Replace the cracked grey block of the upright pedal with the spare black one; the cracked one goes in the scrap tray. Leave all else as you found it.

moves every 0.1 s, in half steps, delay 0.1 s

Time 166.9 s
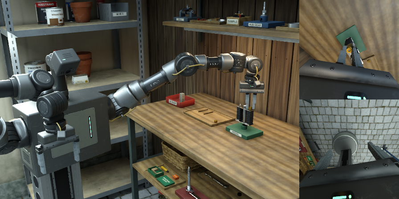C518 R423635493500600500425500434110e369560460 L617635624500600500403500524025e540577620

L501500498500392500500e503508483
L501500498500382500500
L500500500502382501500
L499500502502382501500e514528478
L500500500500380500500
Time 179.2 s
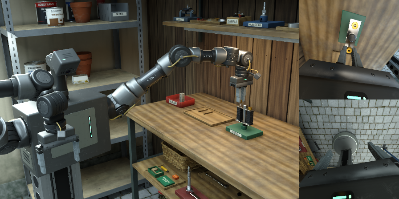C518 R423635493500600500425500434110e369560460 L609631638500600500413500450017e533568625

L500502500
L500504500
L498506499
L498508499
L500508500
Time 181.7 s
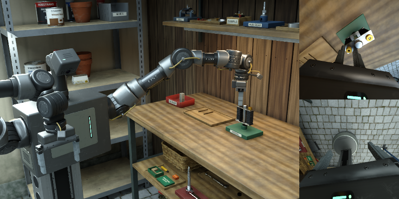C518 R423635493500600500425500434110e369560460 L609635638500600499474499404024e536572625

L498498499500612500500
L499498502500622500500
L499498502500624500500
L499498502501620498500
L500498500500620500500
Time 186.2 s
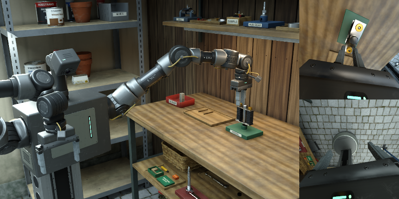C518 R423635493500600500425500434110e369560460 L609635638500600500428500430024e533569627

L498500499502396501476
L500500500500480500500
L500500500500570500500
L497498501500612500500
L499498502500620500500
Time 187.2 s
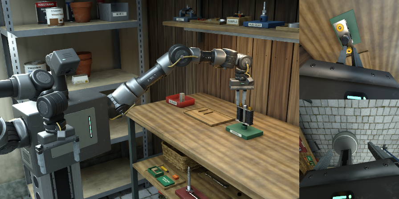C518 R423635493500600500425500434110e369560460 L609635638500600500401500515017e533568627

L499498502500526500500
hold
hold
L500498500500450500510
L500498500500400500508
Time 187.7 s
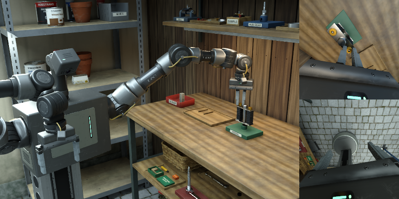C518 R423635493500600500425500434110e369560460 L609635638500600499405500532017e533568627

L500498500500382500500
L500500500502382501500
L500500500502382501500
L498500499500380500500
L498500499500382500500e513520493
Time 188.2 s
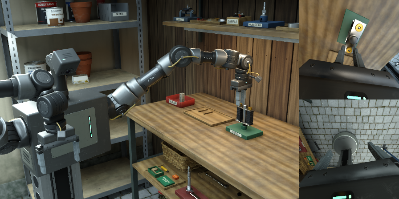C518 R423635493500600500425500434110e369560460 L609635638500600500428500430025e534569626

L500500500500398500476
L500500500500480500500
L500500500502568501500
L500500500502612501500
L500500500500622500500
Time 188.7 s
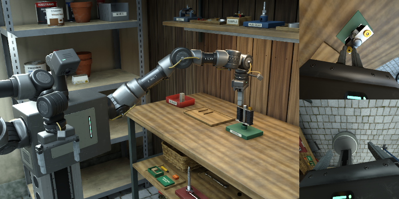C518 R423635493500600500425500434110e369560460 L609635638500600500443500418017e535571625

L500500500500622500500
L501500498500620500500
L501500498500618500500
L499500497500602500510
L498500499500520500508
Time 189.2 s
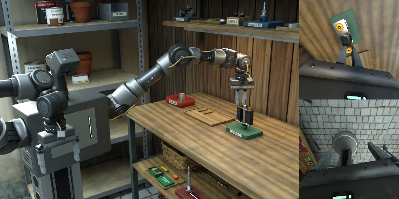C518 R423635493500600500425500434110e369560460 L609635638500600500401500515017e533568626

L498500499500430500500
L500500500500388500500
L500500500500380500500
L500500500500380500500
L500500500500382500500
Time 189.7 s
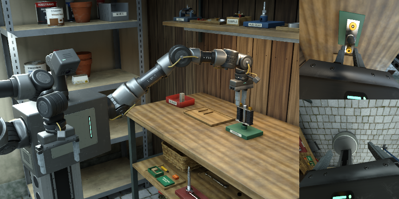C518 R423635493500600500425500434110e368560460 L609635638500600500415500448025e533569626

L500498500500382500500e516520493
L500498500500398500476
L500502500500482500500
L499502502502568501500
L497498501503612499500
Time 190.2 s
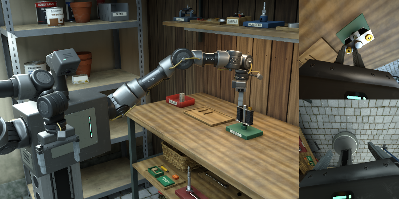C518 R423635493500600500425500434110e369560460 L609635638500600500460500408018e536572625

L497498501500620500500
L497498501500620500500
L497498501500622500500
L499498502500622500500
L499498502500604500510
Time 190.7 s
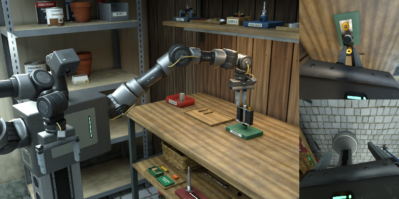C518 R423635493500600500425500434110e369560460 L609635637500600500400500494017e533568626

L499498502500520500508
L500498500500434500500
L500498500500392500500
L500500500500380500500
L500500500500382500500
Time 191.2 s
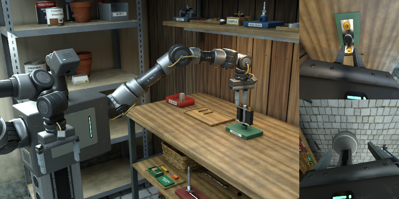C518 R423635493500600500425500434110e369560460 L609635638500600500405500468025e533568626

L500500500500380500500e513516493
L500498500500380500500
L498500499502398501476
L497502501502480501500
L499500502500568500500
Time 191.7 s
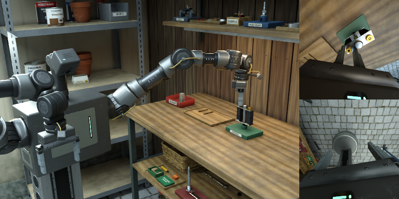C518 R423635493500600500425500434110e369560460 L609635638500600500473500404019e536572625

L498500499500612500500
L498500499500622500500
L498500499500622500500
L500500500500624500500
L499500502502622501500
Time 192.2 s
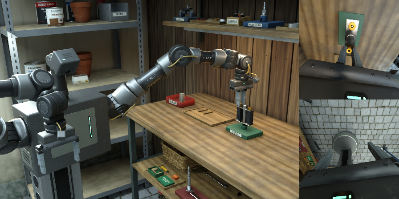C518 R423635493500600500425500434110e369560460 L609635638500600500404500472017e533568626

L499500502502604501510
L500498500500520500508
L500498500500432500500
L500500500500388500500
L500500500500380500500
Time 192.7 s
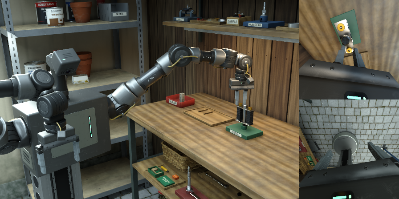C518 R423635493500600500425500434110e369560460 L609635638500600500400500490025e533568626

L500500500500380500500
L498500499500382500500e511516492
L498500499500382500500
L498500499500400500476
L499500502502480501500
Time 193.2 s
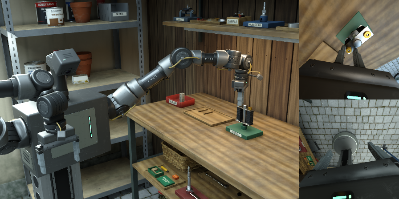C518 R423635493500600500425500434110e369560460 L609635637500600500464500407025e535571626

L499500502502568501500
L498500499500612500500
L498500499500622500500
L498500499500622500500
L500500500500622500500
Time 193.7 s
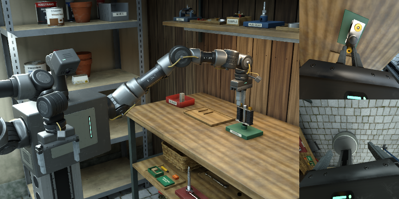C518 R423635493500600500425500434110e369560460 L609635638500600500413500451017e534569626

L500500500500620500500
L500500500500604500510
L500500500500522500507
L500500500500432500500
L500498500500388500500
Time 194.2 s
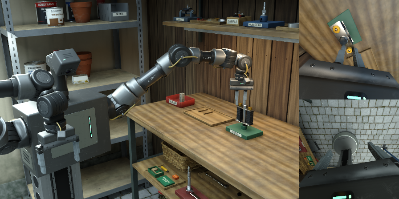C518 R423635493500600500425500434110e369560460 L609635638500600500401500512024e533568627

L499498502500380500500
L499500502500380500500
L500500500502382501500
L500500500502382501500e517522491
L498500499500398500476
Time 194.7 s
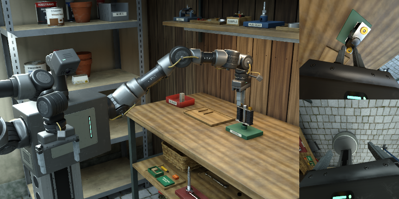C518 R423635493500600500425500434110e369560460 L609635638500600500445500416024e534570626

L498500499500480500500
L500500500500568500500
L499498502500610500500
L497498501500620500500
L497498501500622500500
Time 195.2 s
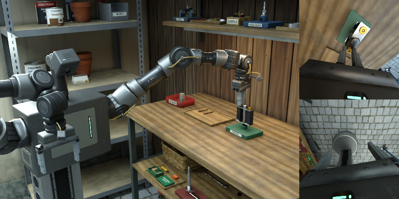C518 R423635493500600500425500434110e369560460 L609635638500600500426500433017e534570626

L500498500500620500500
L500498500500620500500
L500498500500614500500
L500498500500570500500
L500498500500526500500
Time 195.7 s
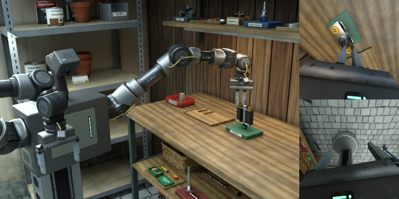C518 R423635493500600500425500434110e369560460 L609635638500600500405500531017e533568627

hold
hold
L500498500500450500510
L500498500500400500507
L500498500502382501500
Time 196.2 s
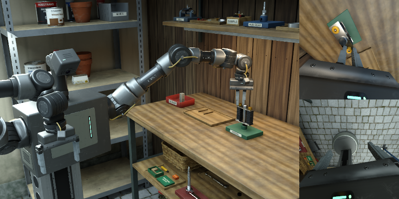C518 R423635493500600500425500434110e369560460 L609635638500600499401500512017e533568627

L500498500502380501500
L500502500500380500500
L499502502500382500500e511514497
L499500502500382500500
L498500499500398500476
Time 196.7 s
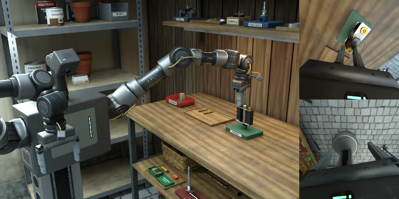C518 R423635493500600500425500434110e369560460 L609635638500600499445499416024e534570626

L498500499502480501500
L498500499502568501500
L498500499500612500500
L498500499500622500500
L498500499500622500500
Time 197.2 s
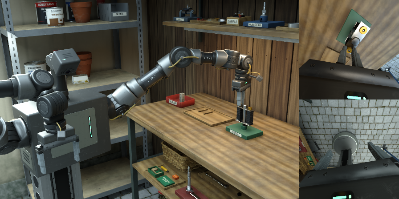C518 R423635493500600500425500434110e369560460 L609635638500600500426500432017e534570626

L498500499500622500500
L500500500500622500500
L500500500500604500510
L500500500500520500507
L500500500500432500500
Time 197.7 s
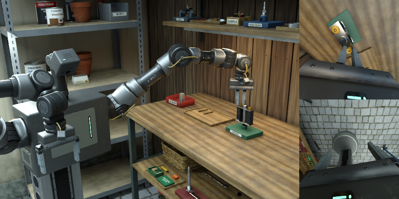C518 R423635493500600500425500434110e369560460 L609635638500600500403500525017e533568627

L500500500500388500500
L498498499500380500500
L498498499500380500500
L500500500500382500500e513516493
L500500500502382501500
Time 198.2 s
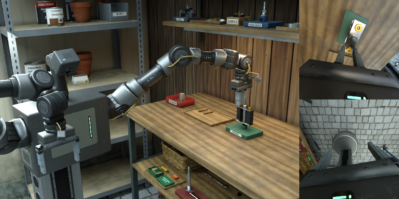C518 R423635493500600500425500434110e369560460 L609635638500600500429500430024e533569626

L500500500502398501476
L499500502500480500500
L499500502500568500500
L497500501500612500500
L497500501500622500500
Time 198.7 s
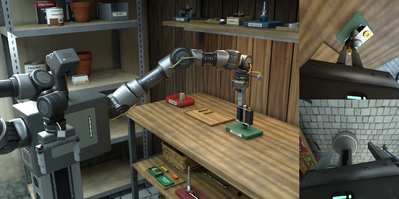C518 R423635493500600500425500434110e369560460 L609635638500600500443500418017e535571626

L497500501500624500500
L497500501502622501500
L499500502500622500500
L499500502500606500510
L499500502500524500507
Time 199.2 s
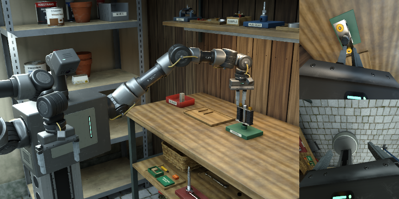C518 R423635493500600500425500434110e369560460 L609635637500600500401500514017e533568627

L499500502500434500500
L500498500500390500500
L500498500502382501500
L500500500502382501500
L500500500500382500500e510514494
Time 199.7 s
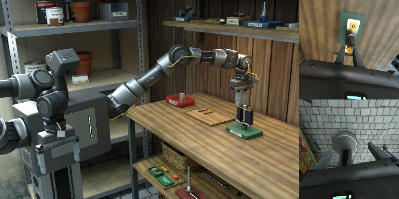C518 R423635493500600500425500434110e369560460 L609635638500600500415500447024e533569626

L500500500500382500500
L498500499500398500476
L498500499502482501500
L500500500500570500500
L498500499500612500500
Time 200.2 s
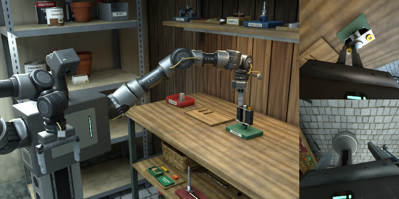C518 R423635493500600500425500434110e369560460 L609635638500600500461500408017e535571625

L498500499500620500500
L498500499500622500500
L498500499500622500500
L500500500500620500500
L500500500500602500510
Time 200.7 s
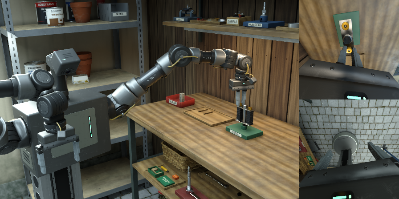C518 R423635493500600500425500434110e369560460 L609635638500600500400500495017e533568626

L500498500500520500507
L500498500500430500500
L500500500500388500500
L498500499500380500500
L500500500500380500500
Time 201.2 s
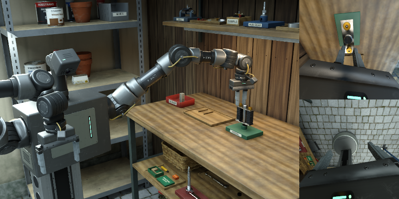C518 R423635493500600500425500434110e369560460 L609635637500600500405500469024e533568626

L500500500500380500500e513516493
L500500500502382501500
L498500499502398501477
L497500501500480500500
L499500502500570500500
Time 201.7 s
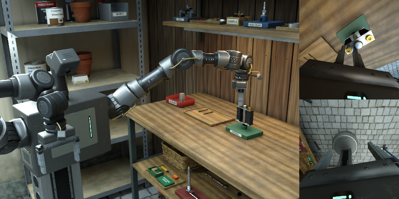C518 R423635493500600500425500434110e369560460 L609635638500600500474500403019e536572625

L497500501500614500500
L497500501500620500500
L497500501500622500500
L497500501502624501500
L497500501502624501500
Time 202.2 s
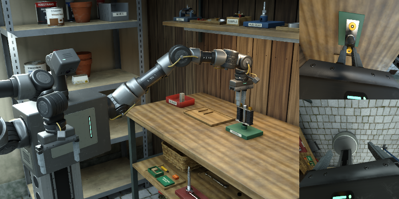C518 R423635493500600500425500434110e369560460 L609635638500600500404500471017e533569627

L499500502500606500510
L500498500500524500507
L500498500500434500500
L500500500500390500500
L499500502500382500500
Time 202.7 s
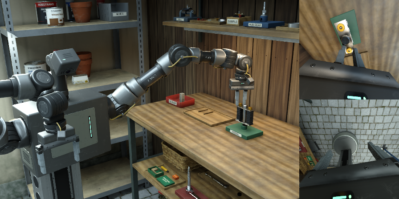C518 R423635493500600500425500434110e369560460 L609635638500600500401500490024e533568626

L500500500500380500500
L498500499500382500500e511516492
L498500499502382501500
L500500500502396501476
L500500500500480500500
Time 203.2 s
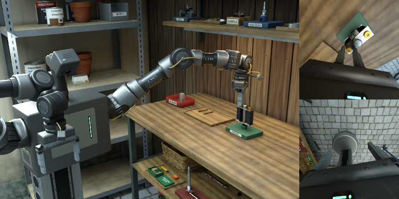C518 R423635493500600500425500434110e369560460 L609635637500600500464500407024e535571625

L499500502500570500500
L497498501500612500500
L497498501500620500500
L497498501500620500500
L497498501500622500500
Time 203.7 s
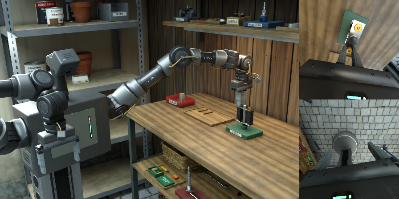C518 R423635493500600500425500434110e369560460 L609635638500600500413500451017e534569626

L499498502500622500500
L499498502500612500500
L499498502500572500500
hold
L500498500
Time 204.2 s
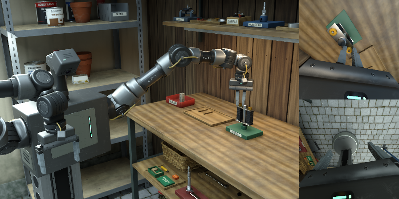C518 R423635493500600500425500434110e368560460 L609636637500600500406500535017e533568627

hold
L500498500500492500510
L500498500500452500507
L500498500500406500500
L500498500500386500500
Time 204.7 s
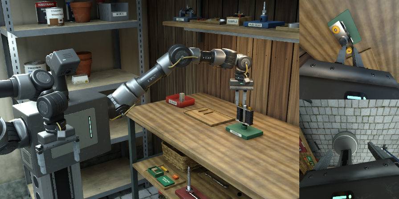C518 R423635493500600500425500434110e369560460 L609635638500600500401500511024e533568627

L498500499500382500500
L498500499502382501500
L500500500502382501500
L500500500500382500500e516520493
L500500500500398500476
